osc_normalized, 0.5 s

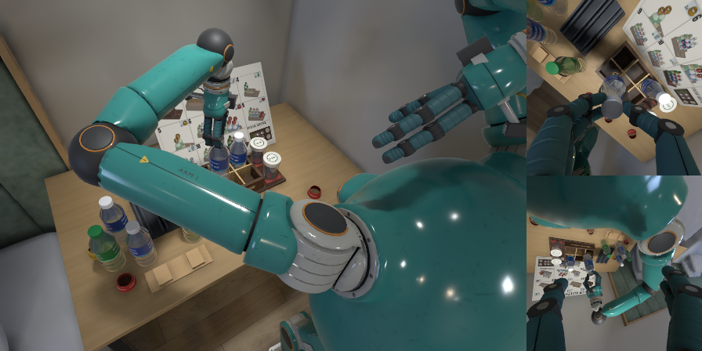R 107 92 525, 32 54 -78, -59 76 28, 126, tips 0 -75 146, 12 74 147, -12 74 147. L 447 250 267, 1 0 -100, 81 -58 1, 20, tips 0 18 144, 12 -18 146, -12 -20 146. Base. Camera -110 411 775, 58 -32 -75, -39 -92 9

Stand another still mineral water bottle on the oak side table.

[0.000, 0.000, 0.000, 0.000, 0.000, 0.000, -1.00, 0.000, 0.000, 0.000, 0.000, 0.000, 0.000, 0.000, 0.000, 0.000, -0.502, 0.179, -0.301, 0.000, 0.000, 0.000, 0.92, 0.000, 0.000, 0.000, 0.000, 0.000, 0.000, 0.000, 0.000, 0.000, 0.000, 0.000, 0.000]
